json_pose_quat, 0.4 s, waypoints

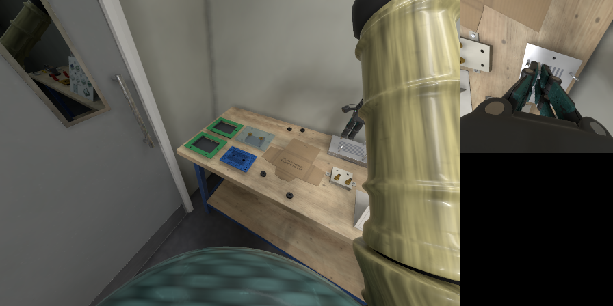R 768 -566 133, 0 0 -100, 86 -51 0, 7. Base. Camera 132 3 596, 72 3 -70, 4 -100 0
{"arm": {"position": [0.768, -0.566, 0.133], "rotation": [0.001, 0.869, 0.495, -0.003], "gripper": 0.007}, "base": [0.000, 0.000, 0.000]}

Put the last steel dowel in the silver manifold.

{"arm": {"position": [0.810, -0.580, 0.090], "rotation": [0.003, 0.869, 0.495, 0.001], "gripper": 0.000}}
